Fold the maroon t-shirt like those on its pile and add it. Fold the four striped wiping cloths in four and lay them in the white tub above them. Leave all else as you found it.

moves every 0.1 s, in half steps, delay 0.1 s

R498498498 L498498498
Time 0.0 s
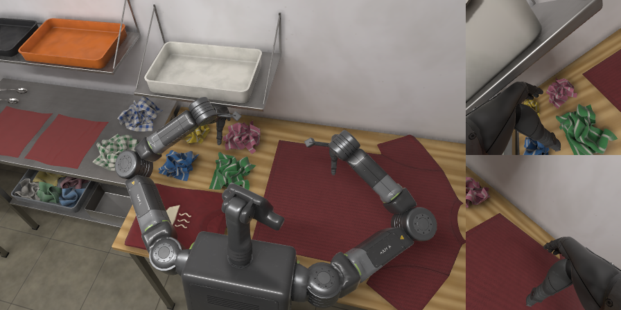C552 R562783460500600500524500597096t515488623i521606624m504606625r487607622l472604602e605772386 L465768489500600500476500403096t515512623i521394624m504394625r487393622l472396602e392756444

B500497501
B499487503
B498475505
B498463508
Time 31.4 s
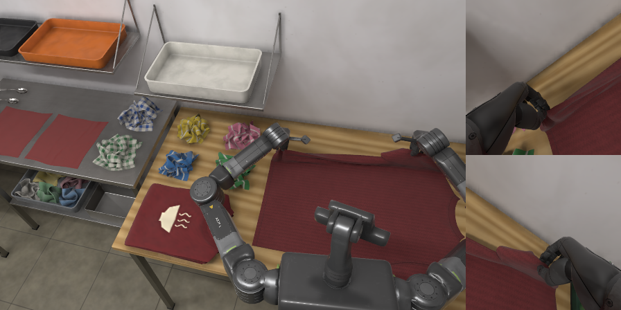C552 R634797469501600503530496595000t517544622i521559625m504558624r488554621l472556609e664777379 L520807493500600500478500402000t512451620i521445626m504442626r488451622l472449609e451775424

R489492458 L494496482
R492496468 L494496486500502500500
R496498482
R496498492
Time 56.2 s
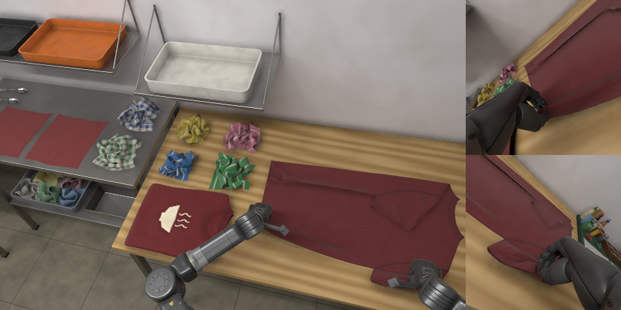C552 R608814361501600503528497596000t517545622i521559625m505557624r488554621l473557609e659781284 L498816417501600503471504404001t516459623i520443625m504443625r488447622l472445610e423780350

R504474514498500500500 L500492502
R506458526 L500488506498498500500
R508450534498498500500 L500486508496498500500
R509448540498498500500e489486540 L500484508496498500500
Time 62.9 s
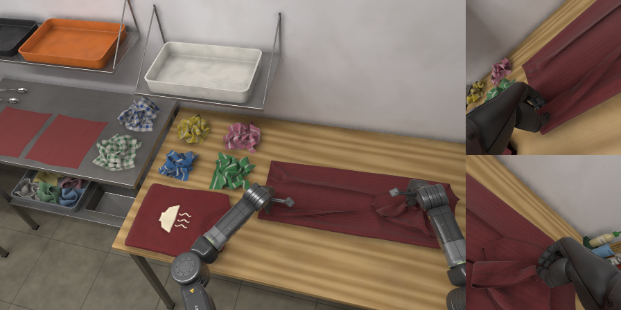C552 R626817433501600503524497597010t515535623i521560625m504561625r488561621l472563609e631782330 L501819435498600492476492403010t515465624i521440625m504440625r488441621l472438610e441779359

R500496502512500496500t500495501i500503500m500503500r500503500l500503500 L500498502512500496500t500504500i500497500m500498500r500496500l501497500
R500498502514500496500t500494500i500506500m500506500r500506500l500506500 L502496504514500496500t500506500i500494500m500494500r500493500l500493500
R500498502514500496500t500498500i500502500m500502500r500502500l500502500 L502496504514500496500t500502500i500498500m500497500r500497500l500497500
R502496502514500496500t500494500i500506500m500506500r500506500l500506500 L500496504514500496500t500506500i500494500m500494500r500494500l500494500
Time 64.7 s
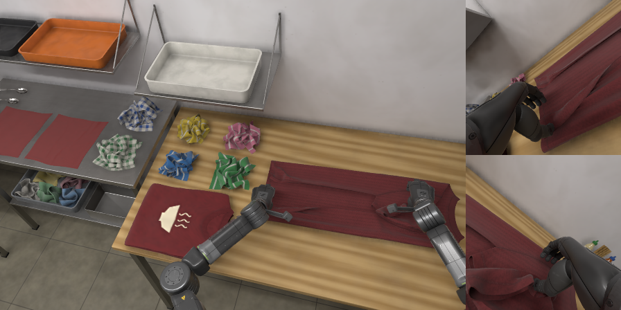C552 R627816437508594533522466591047t515516624i521578625m504578625r488578621l472580609e638789322 L502819440506597523477524406047t515484624i521422625m504422625r488422621l472420610e433784355

R502504522 L506502518
R506504530 L508502524
R508502530502500500500 L506500526e524494512
R508498530504500500500 L506498528e526492512
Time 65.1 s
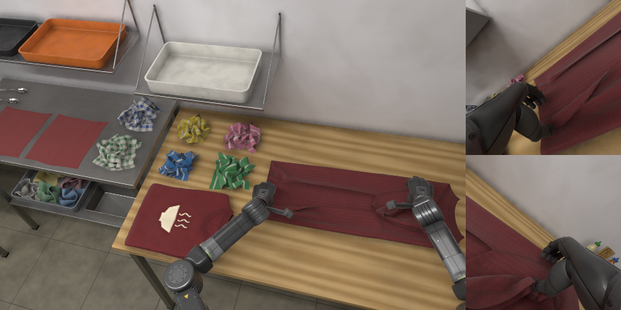C552 R628817442508594534522465591047t515516624i521578625m504578625r488578621l472580609e634788326 L504819445506597523477524406047t515484624i521422625m504422625r488422621l472420610e436784357

R506498530504500498500 L506498528
R508496530504500498500 L508498528
R508496530504500498500 L508498528
R508496530504500498500 L508498528
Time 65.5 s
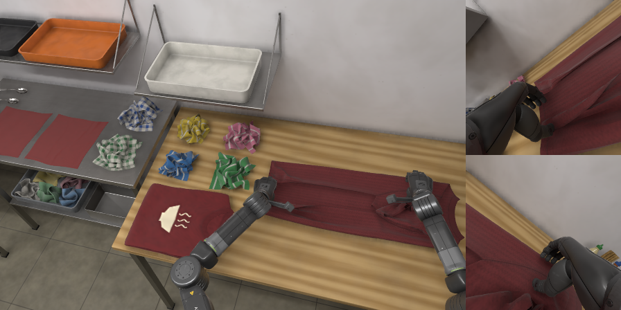C552 R629817449509593536522463590047t515516624i521578625m504578625r488578621l472580609e629787331 L505819451506597523477524406047t515484624i521422625m504422625r488422621l472420610e441783359

R506496530504500498500 L506498528t501500500
R506498528504500498500 L506498528t501499500
R506496528504500500500 L506498528t501499501
R508496530504500500500 L508498528
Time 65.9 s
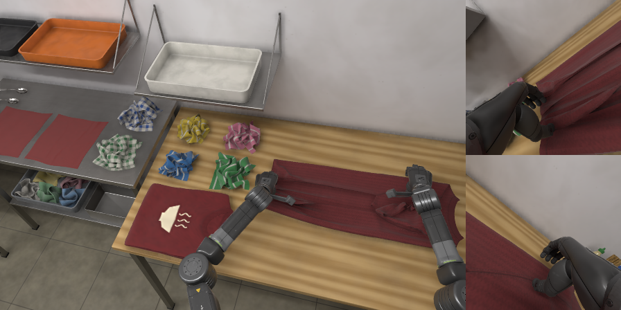C552 R631817455509592538521461590047t515516624i521578625m504578625r488578621l472580609e622786336 L506820457506597523477524406047t516484624i521422625m504422625r488422621l472420610e447783361

R506496528504500500500 L508496526
R504496516 L504498516
hold
hold
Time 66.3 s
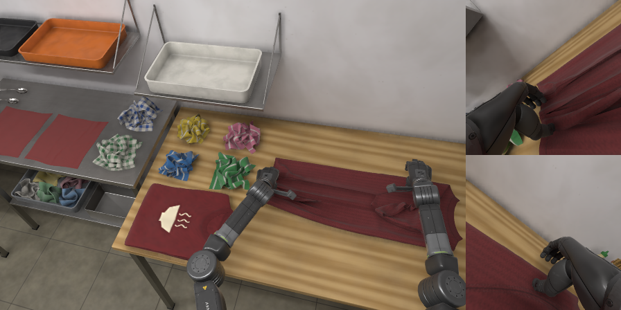C552 R632817460509592539521460589047t515516624i521578625m504578625r488578621l472580609e614783341 L507820461506597523477524406047t516484625i521422625m504422625r488422621l472420610e452783362

Lt499499499
hold
hold
R496498494 Lt499500500
R496498492
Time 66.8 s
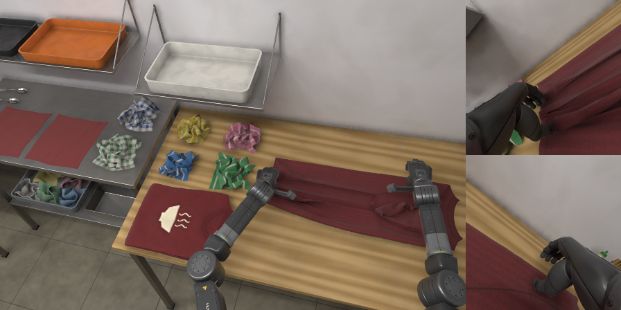C552 R632817460509591539521460589047t515516624i521578625m504578625r488578621l472580609e614783340 L508820461506597523477524406047t515484624i521422625m504422625r488422621l472420610e452783362

hold
hold
hold
R494478484494500500500 L496496488
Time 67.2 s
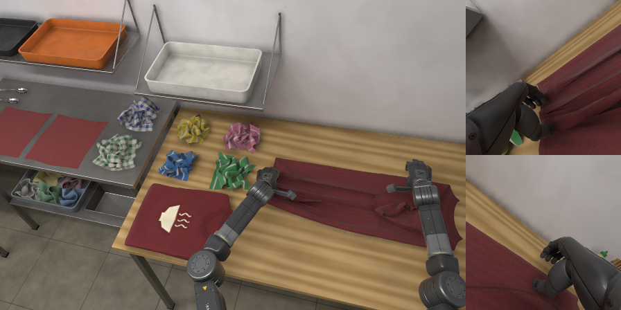C552 R632817459509591539521460589047t515516624i521578625m504578625r488578621l472580609e615783340 L508820461506597523477524406047t515484624i521422625m504422625r488422621l472420610e452783362

R492460474488500502500 L494496478
R490446466484500504500 L492498472
R489452464484500506500 L492498472
R487458464482500506500 L492498472
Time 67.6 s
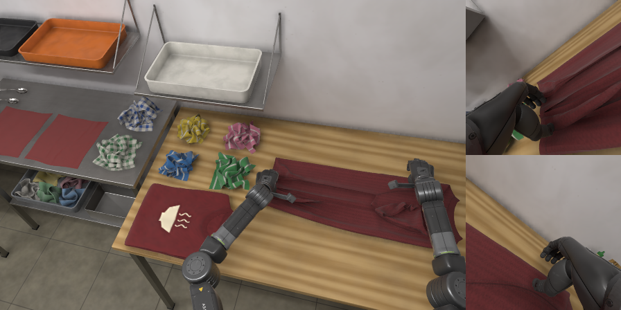C552 R630810454507595530522469592047t515516624i521578625m504578625r488578621l472580609e620779338 L506819456506597524477524406047t515484624i521422625m504422625r488422621l472420610e447783361

R489466464482500504500 L492498472e478498494
R487472462482500504500 L492498472
R487478460484500504500 L492498472
R489482458484500504500 L492498472
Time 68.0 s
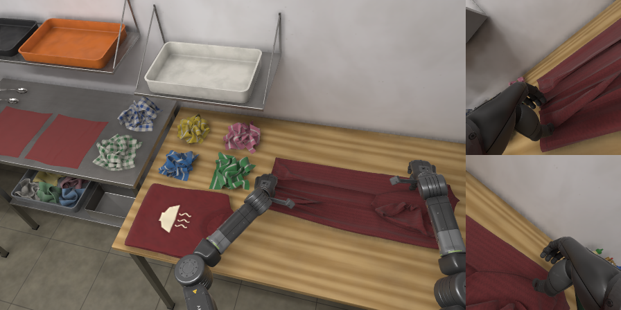C552 R628804447505598519523480595047t515516624i521578625m504578625r488578621l472580609e623775336 L505819451506597524477524406047t515484624i521422625m504422625r488422621l472420610e442783359

R487486456482500504500 L492498470
R487486454482500506500 L492498470
R485486450484500506500 L492498470
R485490450484500504500 L492498472
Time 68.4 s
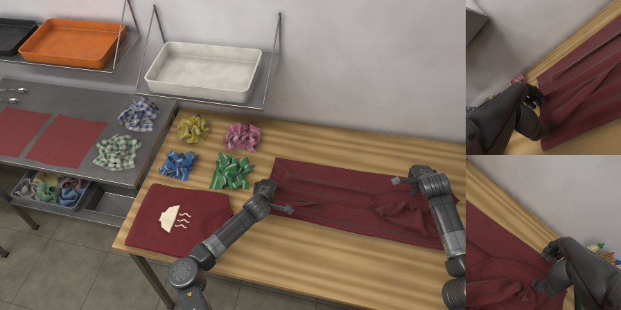C552 R626802438502600508523492597047t515516624i521578625m504578625r488578621l472580609e627774333 L504820446506597524477524406047t515484624i521422625m504422625r488422621l472420610e437784357

R485494450484500504500 L492498472
R490496468 L494498480
hold
R498498496498500500500
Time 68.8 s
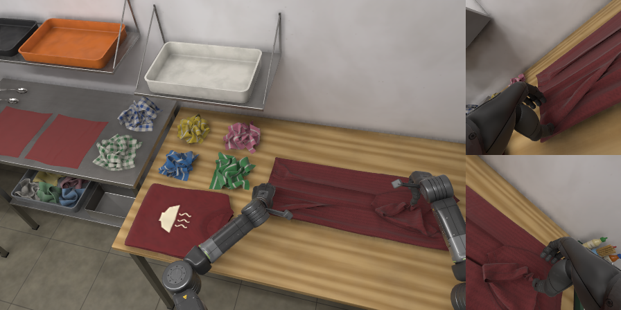C552 R624801431500600501523499597047t515516624i521578625m504578625r488578621l472580609e630774331 L503819442506597524477524406047t515484624i521422625m504422625r488422621l472420610e434784356

hold
hold
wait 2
Rt500502500m500499500 L500496498l500499500
R494502492i500499500r500499500l500499500e498512502 L500490498496500500500m500501500l500500499
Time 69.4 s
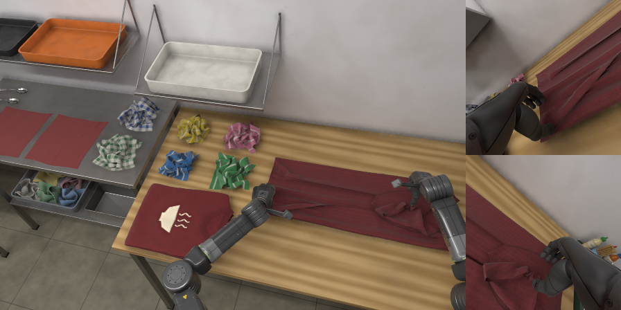C552 R624802431500600500524500597047t515516624i521578625m504578625r488578621l472580609e630773331 L503820442506597523477524406047t515484624i521422625m504422625r488422621l472420610e434784356

R488506484498500500500t500504500i500497500m500497500r500497500l500498500 L500482498492500502500t500499500i500501500m500502500r500501500l500501500
R482512472496500502500i500499500m500499500r500496500l500496500 L500472494488500504500t501496499i500502500m500501500r500505500l500506500
R478514466496500502500t501509499i500496499m500498499r500494500l500494500 L502466490486500504500t500498500m500501500r500502500l500502500
R475516462494500502500t500503500i500496500m500495500r500496500l500497500 L500468486484500504500t500497500r500505500l500505500
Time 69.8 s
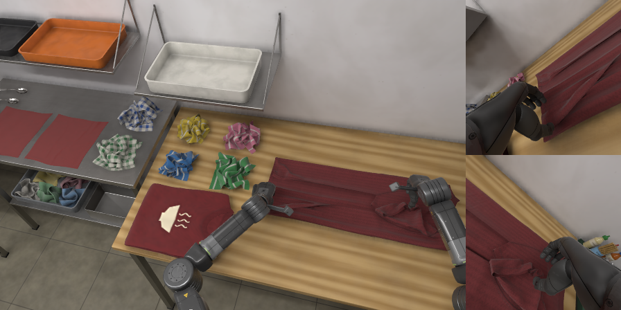C552 R621804426500600498524502597040t515521624i521575625m504575625r488574622l472576609e633776329 L503816441504599516477517404043t515481624i521424625m504423625r488425621l472423609e436781357

R475516464494500502500t500503500i500496500r500495500l500495500 L500476484482500504500t501493500i500503500m500502500
R475518462t500502501i500497501r500496500 L498486478480500506500t501500500i501500500m500499500r500499500l500499500e516476508
R475520460496500502500i500496500m500495500r500495500l500495500 L500494470476500506500t500496499i500503500m500501500r500499500l500499500
R473516458496500502500t500504500i500495500m500495500r500496500l500496500 L499498462474500508500t500503500i500501500m500502500
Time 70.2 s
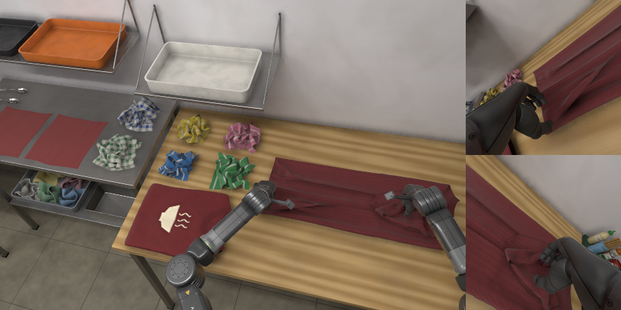C552 R616808419499600495524505597031t515525625i521570625m504570625r488568622l472571609e637779325 L503813436501600502477502403039t516478624i521425625m504424625r488426621l472424609e438777358

R473516458496500500500t500505500i500495500m500495500r500495500l500495500 L497500456472500508500t499501500i500502500r500501500l500501500
R476518466496500500500t500505500i500495500m500495500r500496500l500496500 L497502458472500508500t500500501m500499500
R484520474496500500500t500504500i500495500m500496500 L498504468474500506500t500494499i500503499m500499500
R490524486496500502500t500505499i500497500m500498500 L500512482482500504500t500499500i499500500
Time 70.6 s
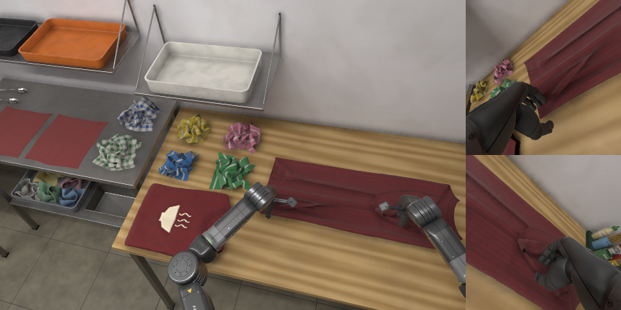C552 R611812412499600493524508597019t515530625i521564625m504564625r488563622l472566609e639782322 L503813428496599484477483404036t515477624i521428625m504425625r488427621l472425609e441775359

R496528496t500502500m500499500 L500520494t500496499i500502500m500503500
R500528502i500499500 L498526500t500504501i500499501m500501501
R500524504 L500524502t500501500m500499500
R502516508502500500500 L500516502500500500500t500503500m500501500
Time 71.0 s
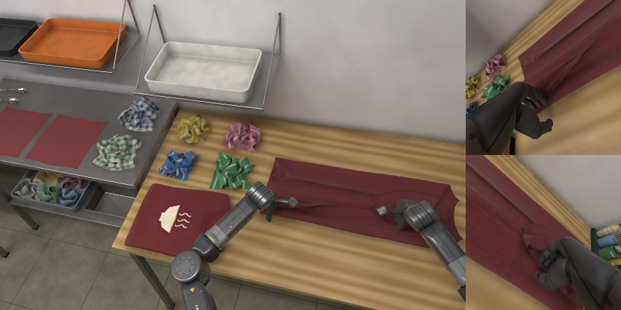C552 R611818412498600491524509597016t515532625i521562625m504563625r488563621l472565609e639784322 L503818428496598480477480405036t515477624i521428626m504426625r488427621l472425609e442777360

R504504512 L502506506t500502500
R508500520504500498500 L502498510
R510498526 L502498514
R511498536504500498500 L504498518
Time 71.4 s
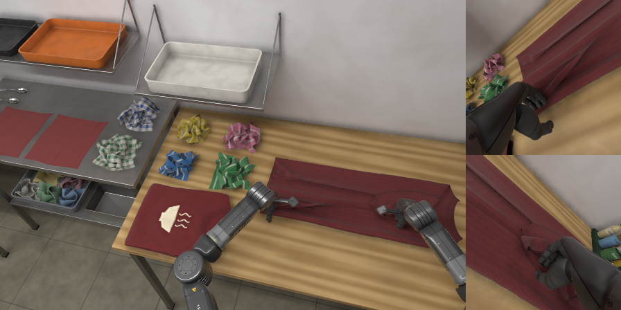C552 R613819416498600493524507597016t515532625i521562625m504563625r488563621l472565609e638784324 L503819430495598480477479405037t515479624i521427626m504427625r488427621l472425609e444777361

R515498540504500500500 L506498522
R517498548504500498500 L508496526
R521498550504500498500 L506496528
R517496546 L506498526
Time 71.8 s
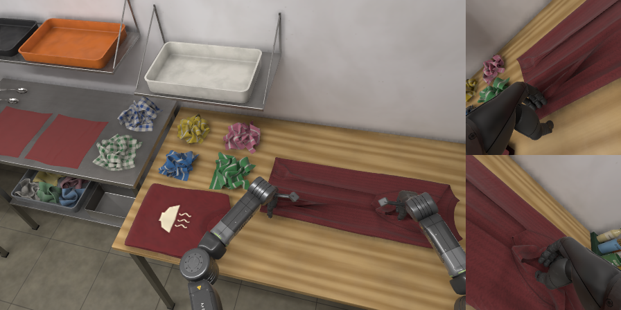C552 R616819426499600495524505597016t515532625i521562625m504563625r488563621l472565609e632783329 L505819435496598480477479405037t515479624i521427626m504427625r488427621l472425609e450777362

R514496534504500500500 L504498520
R506496518
R502498506
hold
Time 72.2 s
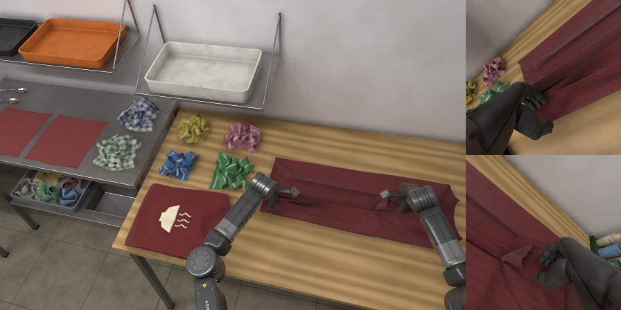C552 R618819431499600497524504597015t515532625i521562625m504563625r488563621l472565609e629782332 L505819438496598480477479405037t515479624i521428626m504428625r488427621l472425609e453776363

L498500498
hold
Lm499500501
hold
R500496500
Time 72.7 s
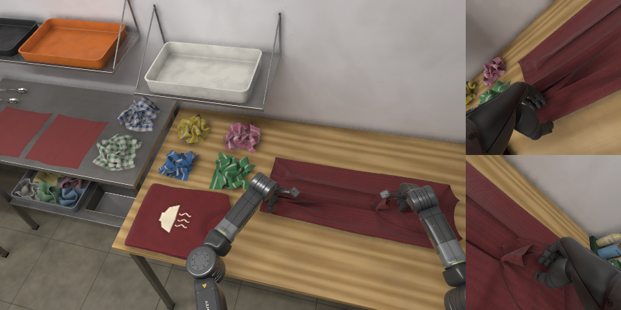C552 R618819431499600497524503597015t515532625i521562625m504563625r488563621l472565609e629782332 L505819438495598480477479405037t515479624i521428626m504427626r488427621l472425609e453776363

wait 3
Lm501499500
hold
hold
R504500510506500498500 L500496506502500500500m500500499
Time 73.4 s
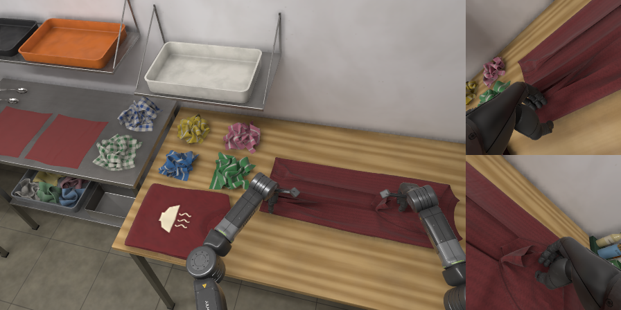C552 R618819431499600497524503597015t515532625i521562625m504563625r488563621l472565609e628782332 L505819438495598480477479405037t515479624i521428626m504427626r488427621l472425609e453776363

R508502522510500496500 L504496516504500498500r500501500
R510504530514500496500 L506496524508500498500
R512502530514500496500 L508498528508500498500
R514500534514500496500 L508500530508500498500r500499500
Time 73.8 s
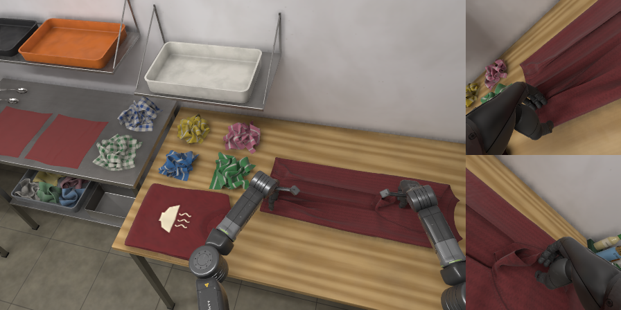C552 R620820437501600505524495597015t515532625i521562625m504563625r488563621l472565609e627783333 L506819443496599484477483404037t515479624i521428626m504427625r488428621l472425609e456776363

R515498536516500496500 L510500534508500498500r500499500
R515498536516500496500 L507500536510500498500
R512500532516500496500 L508500532510500498500
R508494524514500496500 L506496526510500498500
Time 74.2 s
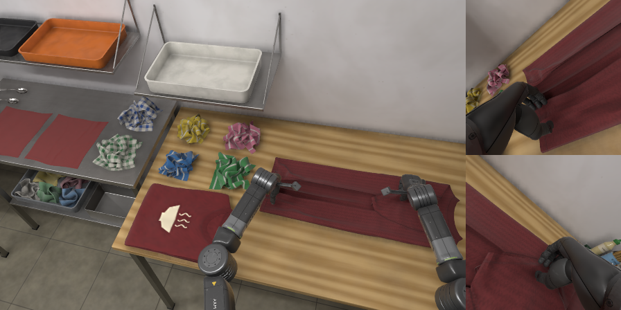C552 R623820445503599515523485596016t515532625i521562625m504563625r488563621l472565609e623783335 L508820450497599489477489403037t515479624i521428626m504427625r488427621l472425609e463776364

R504486516514500496500 L506488516512500496500
R502466510514500496500 L502470508514500496500e486488498
R502452504514500496500 L500456502516500496500
R500458500 L498464500
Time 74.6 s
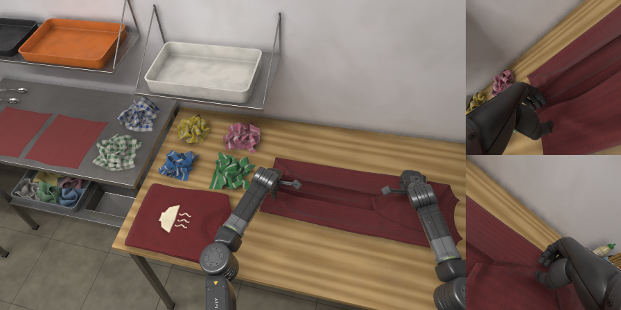C552 R624815448506597524523476594016t515532625i521562625m504563625r488563621l472565609e624782335 L509815454499600498476498403037t515479624i521428626m504427625r488427621l472425609e461774364

R500480498504500498500 L498484498504500498500
hold
hold
hold
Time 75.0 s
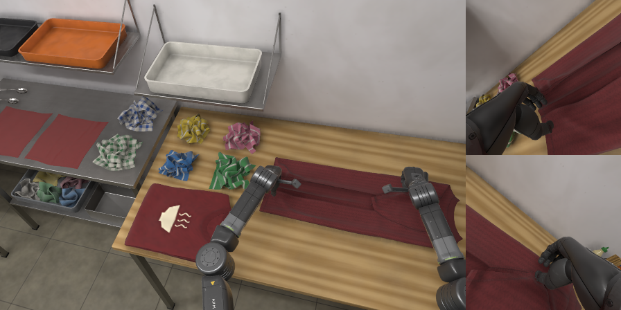C552 R625813449506597525523474594016t515532625i521562625m504563625r488563621l472565609e624782335 L509814454500600500476500403037t515479624i521428626m504427625r488427621l472425609e460774364

hold
L498496496
R498496496 L498496496
R498496496 L498496496
hold
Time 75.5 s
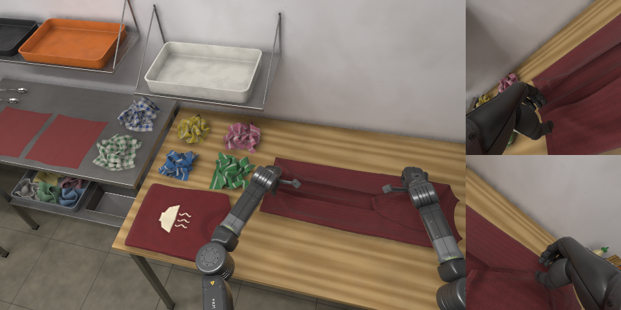C552 R625813448506597525523474594016t515532625i521562625m504563625r488563621l472565609e625782335 L509813454500600500476500403037t515479624i521428626m504427625r488427621l472425609e460774364

hold
R496488500504498500500t500498500i500501500m500501500r500501500l501501500 L496492492500506500500t500501501i500499500m500499501r500499500l500499500
R492476502510494498500t500497500i500503500m500502500r500502500l501502500 L492484486500514500500t500503501i500497500m500497501r500497500l500497500
R490464506516490496500t500496500i500504500m500503500r500504500l500503500 L488474480500524500500t500503500i500496500m500496500r500497500
R488458510520488496500t500498500i500502500m500502500r500502500l500502500 L486470478500530500500i500498500m500498500
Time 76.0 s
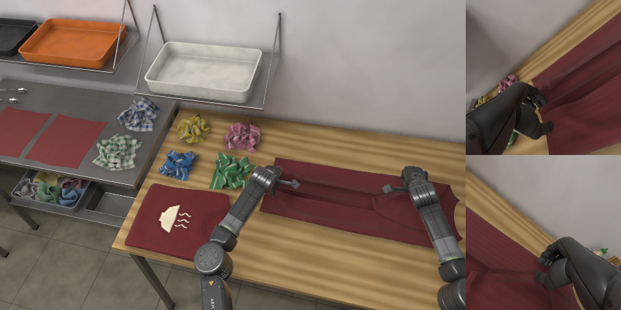C552 R624810449506595529520470593019t515530625i521564625m504564625r488564621l473567609e626782334 L508812452500600500471500404040t515481625i521426626m504425626r488425621l472423609e457773364

R488456512520488496500t500496500i500504500m500504500r500504500l500504500 L486470476500532500500t500504500i500496500m500496500r500496500l500496500
R488458512522486496500t500498500i500502500m500502500r500502500l500502500 L484476476500534500500t500502500i500498500m500499500r500498500l500498500
R488458512522486496500t500495500i500506500m500505500r500505500l500505500 L484480474500534498500t500505500i500495500m500495500r500495500l500495500
R488462510522488498500t500498500i500502500m500502500r500501500l500501500 L484484474500534498500t500502500i500499500m500499500r500499500l500499500
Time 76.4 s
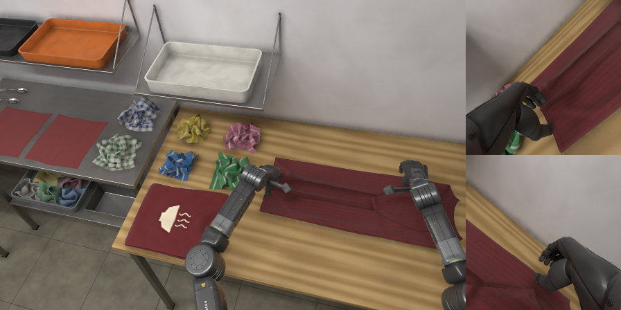C552 R622802452505590543511457589026t515526625i521567625m504567625r488568622l473570609e628782332 L506807448500600500450500414047t515484625i521422626m504422625r488421621l472420609e451773362

R488462510524488498500t500494500i500506500m500506500r500506500l500506500 L484486476500534500500t500505500i500496500m500495500r500496500l500496500
R488464510524488498500t500498500i500501500m500502500r500502500l500502500 L484488476500534500500t500502500i500498500m500498500r500498500l500499500
R488466510524488498500t500493500i500506500m500506500r500507500l500507500 L484492474500534500500t500504500i500495500m500495500r500495500l501496500
R486468510524488500500t500498500i500501500m500501500r500501500l500501500 L486492476500532500500t500502500i500498500m500498500r500498500l501498500
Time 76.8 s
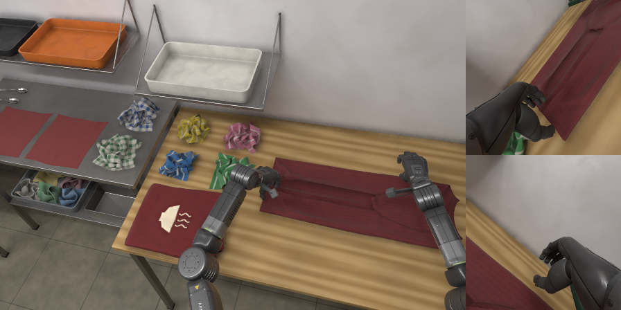C552 R619795455502582557503443582035t515522625i521572625m504572625r488573622l472575610e629783331 L503804444500600500431500427055t515488625i521418626m504418625r487418621l472416610e447774361

R488474508520490500500t500495500i500505500m500505500r500505500l500505500 L488494480500528500500t500504500i500497500m500497500r500497500l501497500
R492480506514494500500e498496502 L490496484500520500500l500498500
R494488502508496500500t500497500e498494502
Re496496502
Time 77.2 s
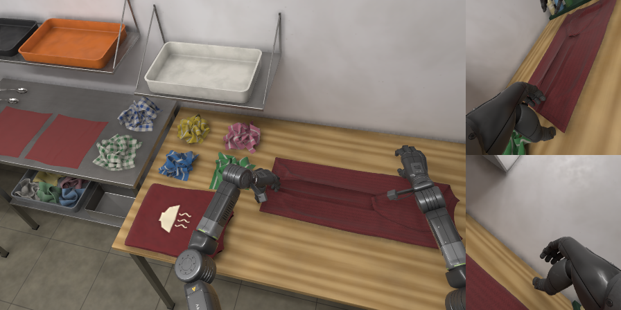C552 R617790458499575566499434575045t515517625i521577625m504577625r488578622l472580610e630783331 L501804440500600500420500440062t515492625i521415626m504415625r487415621l473412609e445775361

hold
Ll500499500
Ll500500499
hold
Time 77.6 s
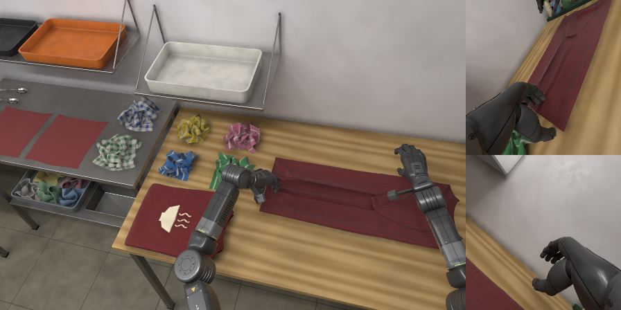C552 R617790458498574567498433574046t515516625i521577625m504578625r488578622l472580610e630783331 L501804440500600500420500440062t515492625i521415626m504415625r487414621l473411609e445775361

hold
R498498498 Ll500500499
R498500498 L500498498l500500499
hold
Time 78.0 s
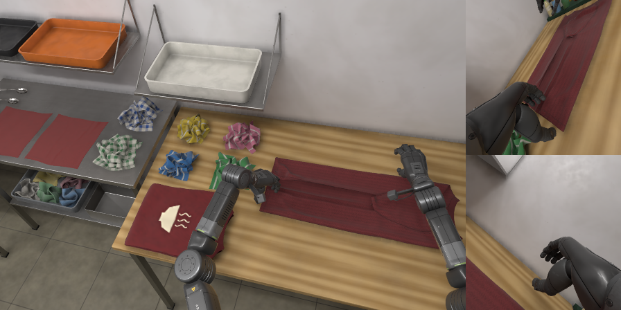C552 R617790458498574567498433574046t515516625i521577625m504578625r488578622l472580610e630783331 L501804440500600500420500440062t515492625i521415626m504415625r487414621l474417611e445775361

Ll499495498
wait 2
R498496496
R498496494 L500496494 B501500500
R498496490 L500496492l499500500 B502500500
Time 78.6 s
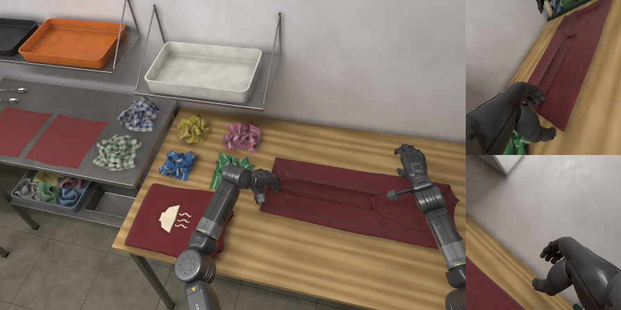C552 R617791458498574567498433574046t515516625i521577625m504578625r488578622l472580610e630783331 L501804440500600500420500440062t515492625i521415626m504415625r487414621l474416610e445775361

R500498488 L500498490 B504500501
R500498486 L500500490498502500500 B505500501
R502498484500502500500 L502498488l499494498 B506500501
R500500482 L502498484 B506500501
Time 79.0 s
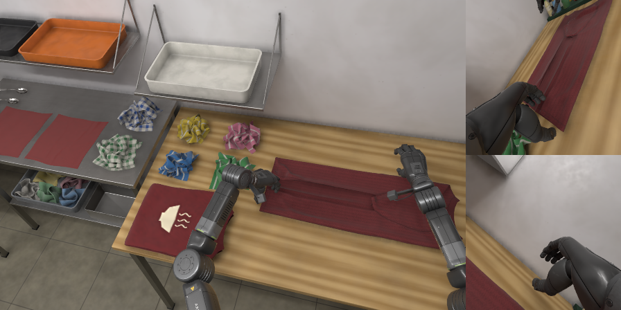C552 R617790458498574567498433574046t515516625i521577625m504578625r488578622l472580610e632784331 L501804440500600500419500441062t515492625i521415626m504415625r487414621l473418611e444776362

R502498478 L502496480 B507501502
R502496474 L500498478 B509501502
R502496472 L500498478l500500499e484500494 B510501502
R502500474 L504500478500502500500e484500494 B511500503
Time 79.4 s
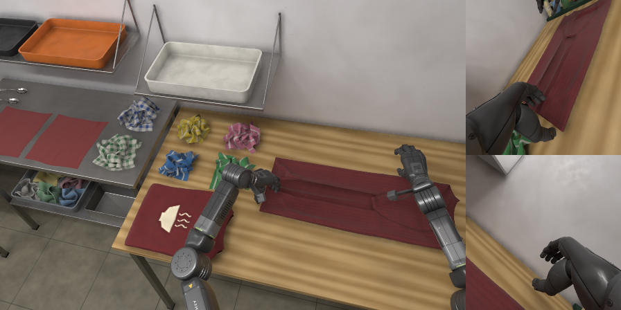C552 R617790458498574567498433574046t515516625i521577625m504578625r488578622l472580610e635786332 L501804440500600500420500441062t515492625i521415626m504415625r487414621l473416610e440776364

R504500470500502500500 L504496474 B511500503
R504496466 L504496472l498494498 B512500503
R505496464 L504496468l498493498 B513501502
R505498464 L504498468 B514501503
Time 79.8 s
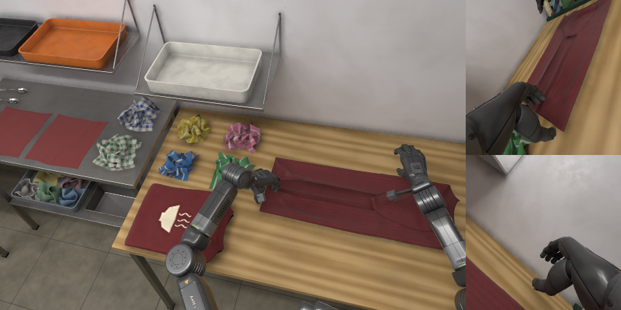C552 R617790458498574567498433574046t515516625i521577625m504578625r488578622l472580610e640788333 L501804440500600500420500441062t515492625i521415626m504415625r487414621l474418611e436777367

R503498464500502500500 L504498468500502498500 B514501503
R505498460 L502498468 B515500503
R507496458 L504498466500502500500l500500499 B516500503
R507496458 L507498464 B516501503
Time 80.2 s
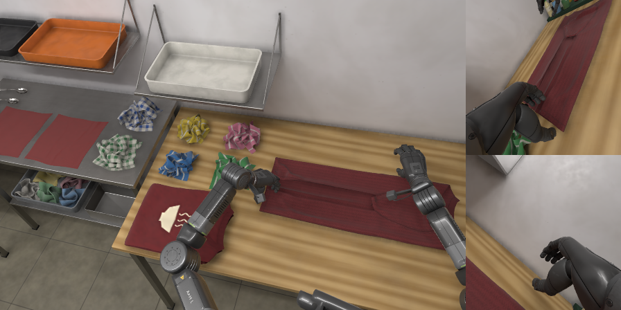C552 R617790458499574567498433574046t515516625i521577625m504578625r488578622l472580610e644790335 L501804440501600500420501441062t515492625i521415626m504415625r487414621l473416611e432778371

R505500458498502500500 L507498464500502500500 B516501504
R505496456 L505498462l499493498 B517501504
R505498456 L505498462500502500500 B517501504
R507498456 L507498462 B517501503
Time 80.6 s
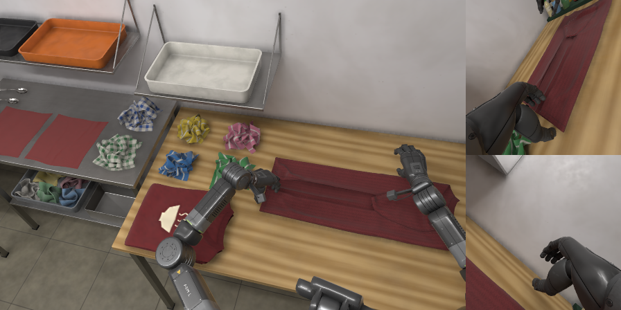C552 R617790458498574567498433574046t515516625i521577625m504578625r488578622l472580610e648790337 L501804440500600500420500440062t515492625i521415626m504415625r487414621l474417611e428779375

R507498456500502500500 L505498462498502500500 B517501503
R507496454 L505498462l499500500e486496490 B517501504
R505498456 L507498462500502500500 B517501504
R505496456500502500500 L505496462 B517500504
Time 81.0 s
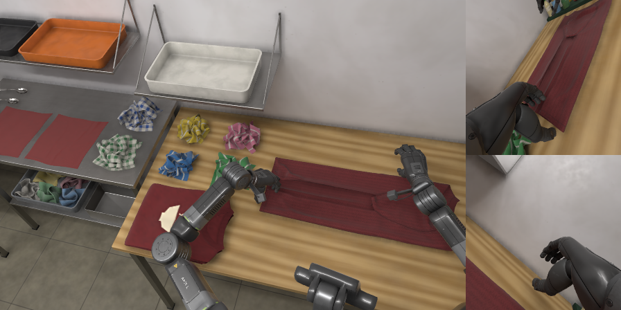C552 R617790458498574567498433574046t515516625i521577625m504578625r488578622l472580610e652790339 L501804440500600500420500440062t515492625i521415626m504415625r487414621l474417611e424778379

R507500458 L505500464500502500500l499494498 B517500503
R507500458 L505498464l499494498 B517501503
R507498458 L504498466500502500500 B516501503
R505496458500502500500 L505498464 B516501504
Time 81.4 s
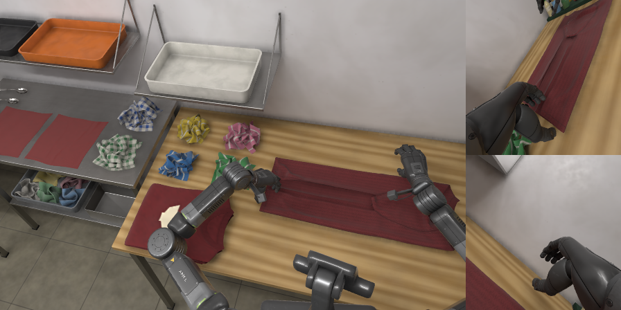C552 R618791458498574567498433574046t515516625i521577625m504578625r488578622l472580610e656789340 L501804440500600500420500440063t515492625i521415626m504415625r487414621l473416611e421779383

R505496460 L504498466500502500500l500500499 B515501504
R505498462 L504496468 B514501503
R505498464 L504498468498502500500 B514500503
R505496464 L504498470l499493498 B514500503
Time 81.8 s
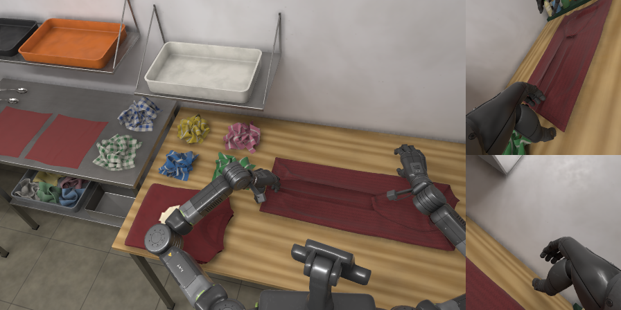C552 R617791458498574567498433574046t515516625i521577625m504578625r488578622l472580610e658788341 L501804440500600500420500440062t515492625i521415626m504415625r487414621l474419611e418779387

R504498466500502500500 L504498472500502500500 B513500503
R504498470 L502498474 B512501502
R502496472 L502498474 B510501502
R502496472 L502498476l499500500 B510500502
